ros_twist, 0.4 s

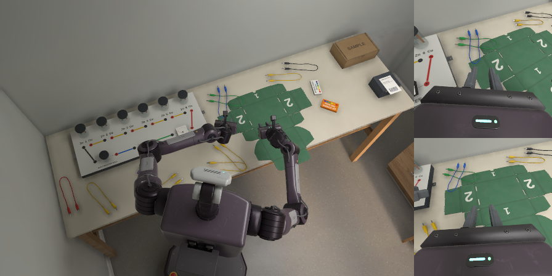R 672 -169 1002, 69 33 -64, 44 -90 0, 27. L 660 21 999, 76 3 -64, 4 -100 0, 27. Base. Camera -266 -73 2612, 44 10 -89, 21 -98 0

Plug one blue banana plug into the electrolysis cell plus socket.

right_twist: {linear: {x: -0.001, y: -0.001, z: 0.000}, angular: {x: 0.00, y: 0.00, z: 0.00}}
right_gripper: {position: 0.027}
left_twist: {linear: {x: -0.001, y: 0.000, z: 0.001}, angular: {x: 0.00, y: 0.00, z: 0.00}}
left_gripper: {position: 0.027}
cmd_vel: {linear: {x: 0.089, y: -0.043}, angular: {z: 0.119}}
